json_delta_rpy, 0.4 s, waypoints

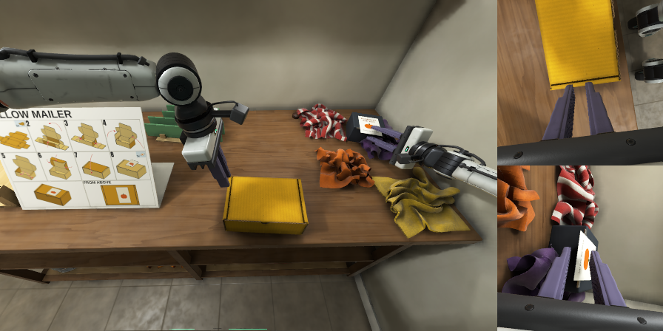R 709 -470 80, 91 23 -34, 37 -10 92, 30. L 442 62 151, 2 -18 -98, -100 5 -3, 18. Base. Head 0 49. Camera 148 0 535, 66 0 -75, 0 -100 0

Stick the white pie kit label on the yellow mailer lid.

{"right": {"position": {"x": -0.8, "y": -0.4, "z": 0.6}, "rotation": {"roll": 0.0, "pitch": -0.4, "yaw": -0.3}, "grip": 0.03}, "left": {"position": {"x": -0.1, "y": 0.2, "z": -0.3}}, "head": {"pan": 0.1, "tilt": -0.1}}
